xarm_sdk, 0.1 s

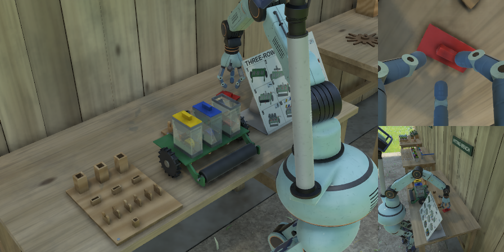R 466 -320 62, 0 0 -100, 100 -7 0, 40, tips 0 -28 147, 24 14 147, -24 14 146. Base. Camera -474 1274 1054, 50 -67 -55, -82 -57 -4
arm.set_servo_cartesian([465.6, -320.1, 62.4, 179.7, 0.0, 85.9])
arm.set_gripper_position(238)
arm.move_thumb(0.0, -28.1, 146.7)
arm.move_index(23.9, 13.7, 146.8)
arm.move_middle(-24.2, 14.0, 146.5)
base.move(0.0, 0.0, 0.0)

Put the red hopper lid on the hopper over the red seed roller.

arm.set_servo_cartesian([465.6, -319.1, 49.4, 179.7, 0.0, 85.9])
arm.set_gripper_position(239)
arm.move_thumb(0.0, -28.6, 147.2)
arm.move_index(23.7, 14.4, 147.0)
arm.move_middle(-23.8, 14.0, 146.8)
